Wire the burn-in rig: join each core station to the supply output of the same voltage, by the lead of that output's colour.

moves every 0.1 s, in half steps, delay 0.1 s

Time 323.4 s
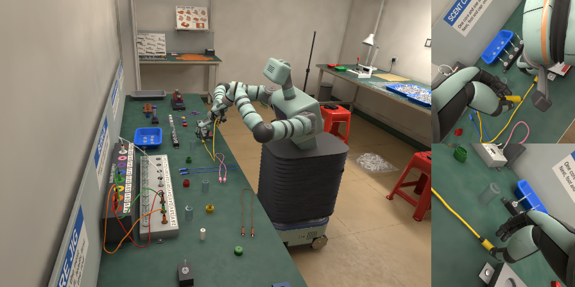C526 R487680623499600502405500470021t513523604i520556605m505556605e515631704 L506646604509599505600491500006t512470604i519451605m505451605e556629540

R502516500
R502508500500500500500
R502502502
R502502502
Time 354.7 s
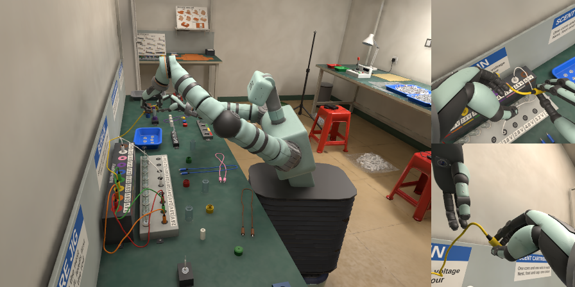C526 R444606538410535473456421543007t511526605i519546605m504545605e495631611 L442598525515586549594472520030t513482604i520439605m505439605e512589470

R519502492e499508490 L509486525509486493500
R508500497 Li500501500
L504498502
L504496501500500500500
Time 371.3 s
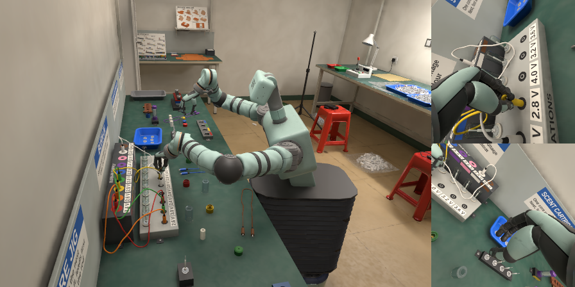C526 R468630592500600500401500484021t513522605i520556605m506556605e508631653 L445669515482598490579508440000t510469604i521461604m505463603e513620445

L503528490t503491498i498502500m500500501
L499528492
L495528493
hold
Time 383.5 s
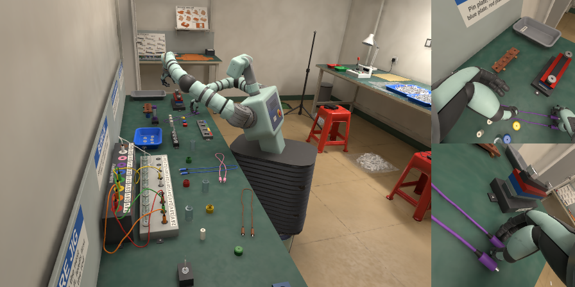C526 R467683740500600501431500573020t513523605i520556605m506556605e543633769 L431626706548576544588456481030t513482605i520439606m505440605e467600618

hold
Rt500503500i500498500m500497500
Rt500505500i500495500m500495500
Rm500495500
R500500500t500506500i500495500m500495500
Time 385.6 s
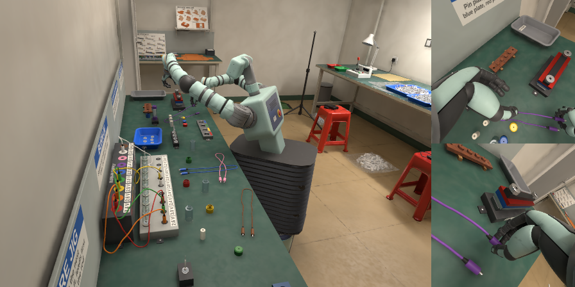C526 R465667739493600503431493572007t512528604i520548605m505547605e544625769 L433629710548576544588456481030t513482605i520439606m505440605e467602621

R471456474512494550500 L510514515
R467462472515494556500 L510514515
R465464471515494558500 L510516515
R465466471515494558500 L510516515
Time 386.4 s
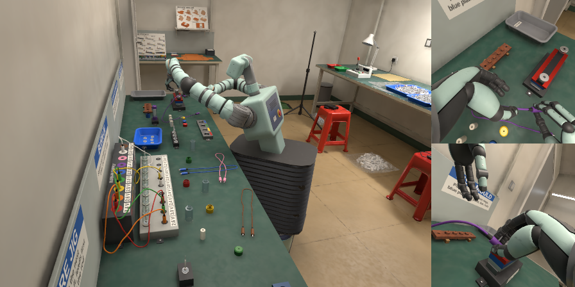C526 R448650729423562516457431559007t512528604i520548605m505547605e538637766 L436637719548576544588456481030t513482605i520439606m505440605e468606627

R486488486509496525500 L505504505
R493494493504498513500
R499496496
R502496498500500502500 L504498497
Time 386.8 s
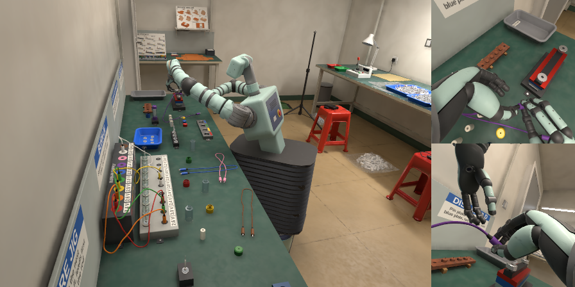C526 R445647727414548517468422554007t512528604i520548605m505547605e537640765 L437638720548576544588456481030t513482605i520439606m505440605e468606628

R502496498
hold
L502500498
L506506501
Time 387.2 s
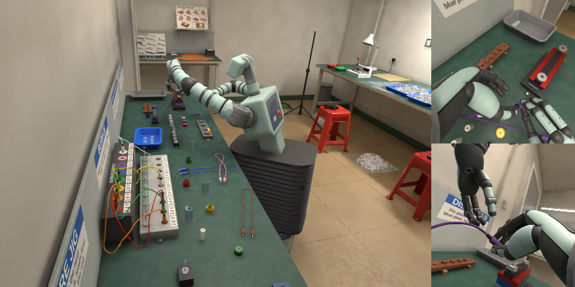C526 R445647727413547517468422554007t512528604i520548605m505547605e537640765 L437638720548576544588456481030t513482605i520439606m505440605e468606628

L514514504500502498500
L521522509498502498500e504508515
L523526511
L521524511
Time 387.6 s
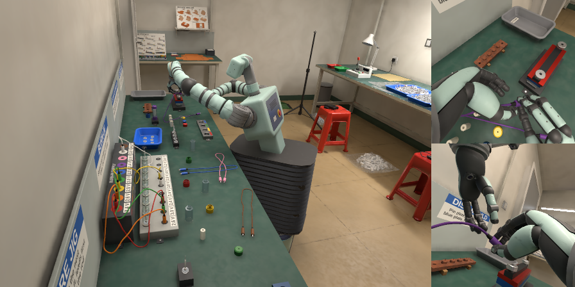C526 R445648727414547517468422554007t512528604i520548605m505547605e537640765 L440643722549576543587454480030t513482605i520439606m505440605e469607629

L515518508
L512510504
L506504501
L504500499
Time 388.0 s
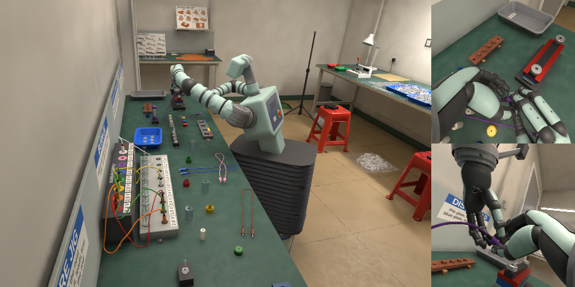C526 R445647727414547517468422554007t512528604i520548605m505547605e537640765 L443647724549576543587455481030t513482605i520439606m505440605e469608630

hold
hold
Lt500494500i500506500m500505500
hold
Lt500494500i500506500m500505500
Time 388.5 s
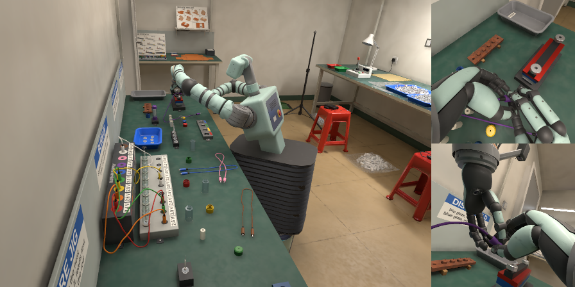C526 R445647727414547517468422554007t512528604i520548605m505547605e537640765 L443647725549576543587455481025t513480605i520442606m505442605e469608630

Lt500495500i500506500m500505500
Lt500496500i500506500m500505500
Lt500496500i500506500m500506500
Lt500495500i500503500m500506500
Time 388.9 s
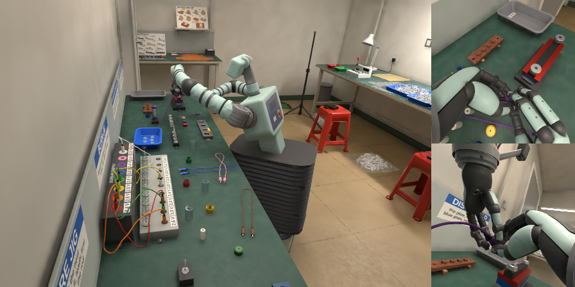C526 R445647727414547517468422554007t512528604i520548605m505547605e537640765 L443647725549576543587455481013t513474605i520449606m505448606e469608630

Lt500495500i500501499m500506500
Lt500495500m500506500
Lt500498499i500504499m500501499
Lt500494498i499507499m500502498
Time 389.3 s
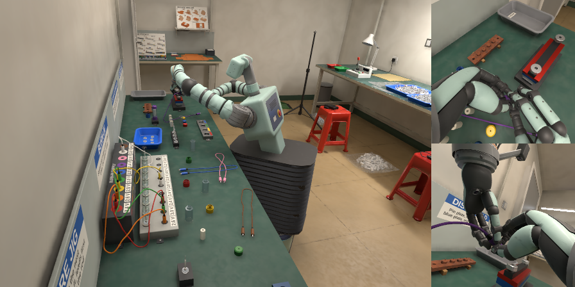C526 R445647727414547517468422554007t512528604i520548605m505547605e537640765 L443647725549576543587455481006t513470605i520449606m505454606e469608630

Lt501491496i499508498m500503497
Lt501491497
Lt501491497m500504498
hold
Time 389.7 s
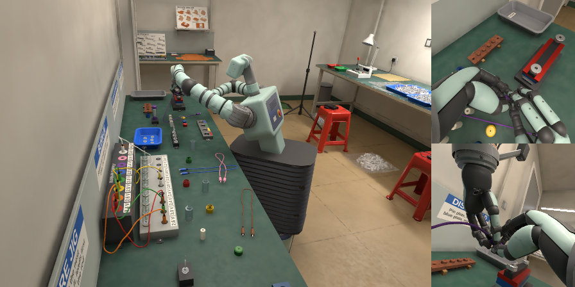C526 R445647727414547517468422554007t512528604i520548605m505547605e537640765 L443647725549576543587455481005t513470604i521451606m505454605e469608630

Lt501490497
Li498507498
Lt501495499i499504499m500502499
Lt500499500i500501500m500501500
Lt500501500i500499500m500499500
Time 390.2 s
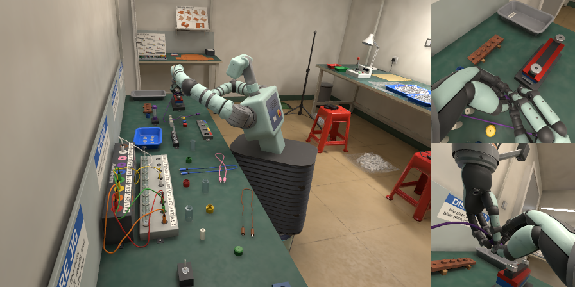C526 R445647727414547517468422554007t512528604i520548605m505547605e537640765 L443647725549576543587455481005t513470605i521450606m506454605e468608630

Lt500502500i500499500m500498500
Lt500502499i500498499m500498499
Lt500503500i500497500m500497500
Lt500505500i499494499m500492500
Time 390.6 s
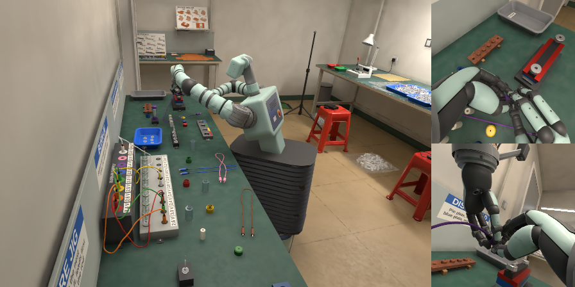C526 R445647727414547517468422554007t512528604i520548605m505547605e537640765 L443647725549576543587455481010t513472604i521448606m506451605e469608630

Lt500504500i499496500m500492500
Li499499500m500496500
hold
L501496496500500502500
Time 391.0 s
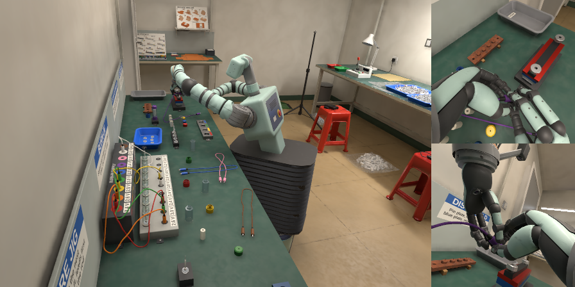C526 R445647727414547517468422554007t512528604i520548605m505547605e537640765 L443647725549576543587455481019t512476604i520444606m506444605e469608630

L500494498
L502494498500500502500t500496500i500506499m500505500
hold
Lt500496500i500506500m500505500
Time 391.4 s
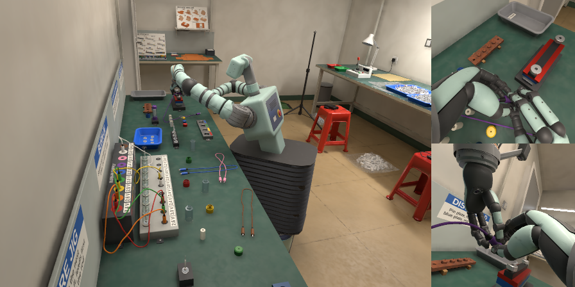C526 R445647727414547517468422554007t512528604i520548605m505547605e537640765 L443647725548576543587456481015t513474604i520448605m506447605e469608630

Lt500496500i500504500m500505500
Li500499500m500505500
Lm500501500
Ri498491497 Lt500497499i499504499m499502499
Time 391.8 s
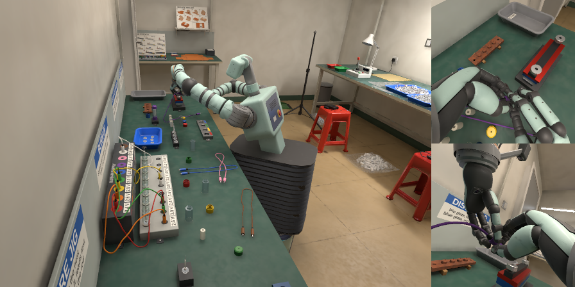C526 R445647727414547517468422554007t512528604i520548605m505547605e537640765 L443647725548576543588456481008t513471604i520450605m506451606e469608630

Lt501493497i499507498m499504497
Lt501494498i499506499
Lt501493498
hold
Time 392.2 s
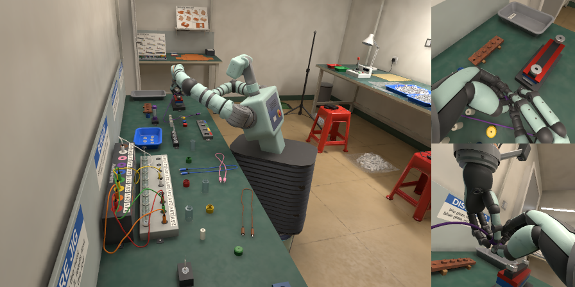C526 R445647727413547517468422554007t512528604i520547605m505547605e537640765 L443647725548576543588456481006t513470604i520451606m505452605e469608630

Li499505498
Lt500493498
Rt501509498i499495498m500495498
Rt500501500i500499500m500499500 Li499506498
Rt500499500i500501500m500501500 Lt501492497m500504498
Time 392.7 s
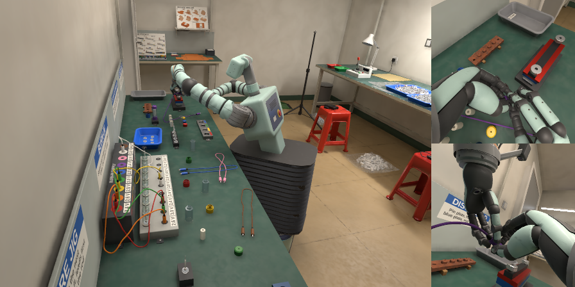C526 R445647727413547517468422554008t512526605i521548605m506548605e537640765 L443647725548576543588456481006t512470604i520451605m505452605e469608630

Rt500499500i500502500m500502500
Rt500499500i500503500m500503500
Rt500498500i500503500m500503500
Rt500495499i500508500m500507500 Lm500505498
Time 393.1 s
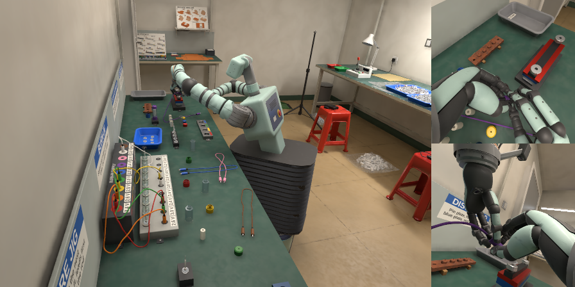C526 R445647727414547517468422554013t512525605i521550605m506551605e537640765 L443647725548576543587456481006t513470604i521452605m505452605e469608630

Rt500496500i500508500 Lt501491497
Rt500499500i499506500
Ri499501500 L501496496i498506498
R504494497t501501500
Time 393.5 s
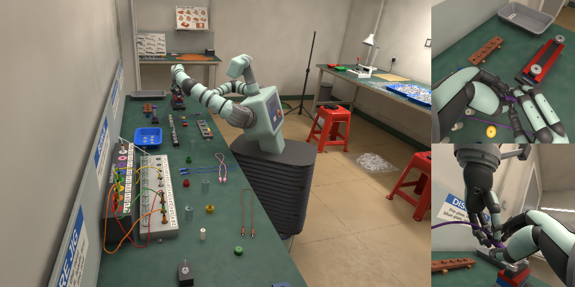C526 R445647727414547517468422554022t512522605i520558605m506556605e537640765 L443647725548576543588456481006t512470604i520452605m506452605e469608630

R515490494
R527484493500500498500i500499500e509492505
R541478491499500496500e515486510 L503496494500502502500
R551482494497502490500e519486512 L504496488497508508500
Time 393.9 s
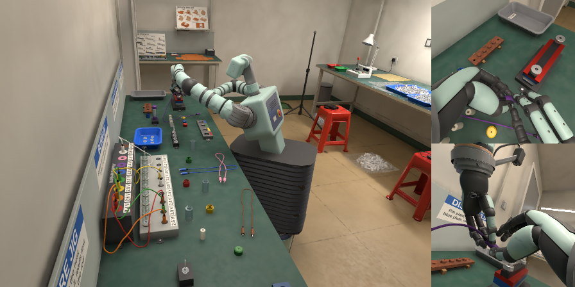C526 R451645726414549517467423555021t513522605i520556605m506556605e539639767 L442646724548577542588456480006t512470604i520452605m506452605e469607630

R548498500493502475500e521486513 L503496478494516515500
R541514507489502462500e523480513 L500494468491526523500
R539524511486504454500e521476511 L501494460486534530500
R536530515486504450500e519474508 L502494454483538536500
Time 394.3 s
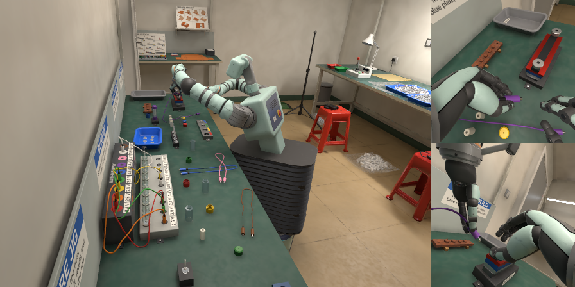C526 R461649728430570514450438561021t513522605i520556605m506556605e544634770 L442647718541587528589469466006t512470604i520452605m506452605e467605625

R534532514484504450500e517472506 L502494450483540536500
R534534516485504448500 L502498450483540536500
R534534516485504448500 L502496450483540536500
R534536514485504448500 L504498452483538536500
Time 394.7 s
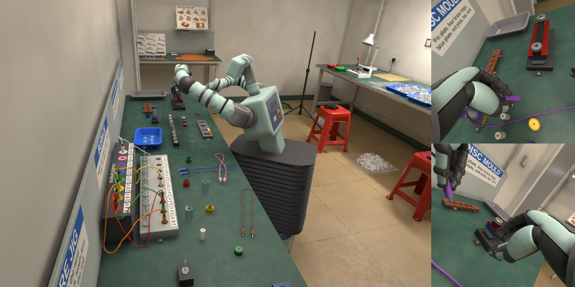C526 R469658732462592505434469568021t513522605i520556605m506556605e549628771 L442647707519598507581488443006t512470604i520452605m506452605e465601616

R532534514486504450500 L504496454484538534500
R528528514487504458500 L503496460486532528500
R521518509490502470500 L502496470489522521500
R514510504494502481500 L502496482492514513500
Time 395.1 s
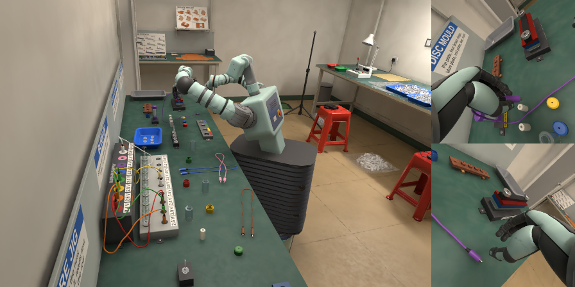C526 R476665734492600497430497571021t513522605i520556605m506556605e550626771 L441647698497600495567498426006t512470604i520452605m506452605e464600608

hold
hold
hold
hold
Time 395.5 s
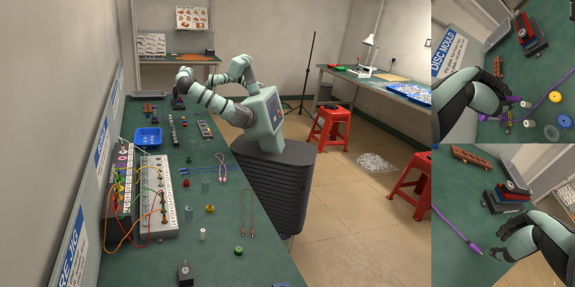C526 R477665735496600496430500572021t513522605i520556605m506556605e549626771 L441647698495600493565498424006t512470604i520452605m506452605e464599608

hold
R497506496502500498500
R491518491505502495500
R489534489507504493500
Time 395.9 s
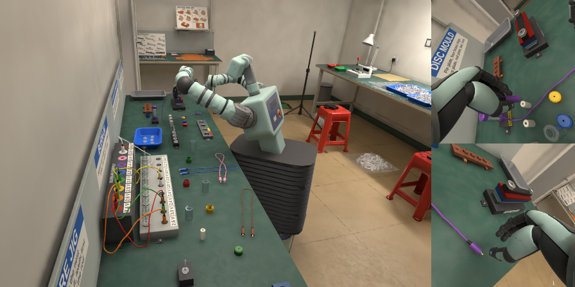C526 R476668734498600498431500572021t513522605i520556605m506556605e547626770 L442647698495600493565498424006t512470604i520452605m506452605e464599608

R487546488507506495500 L501498496
R493550491504504497500
R499548494
R501538496502500500500
